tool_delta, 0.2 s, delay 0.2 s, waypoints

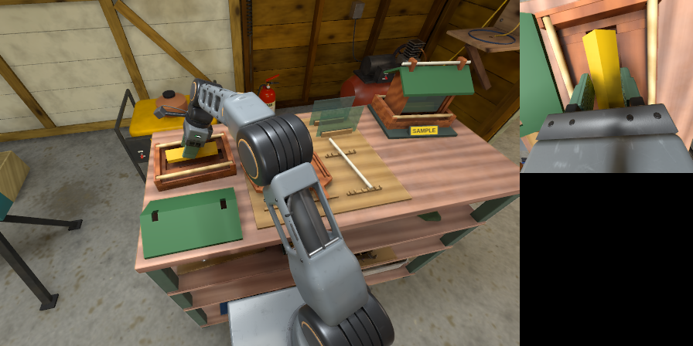R -220 494 545, -42 90 -13, -28 1 96, 43. Base. Head -12 48. Camera 1427, 0 74 67, 100 0 0

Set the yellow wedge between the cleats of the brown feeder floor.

R498500505500500500490 B500500500
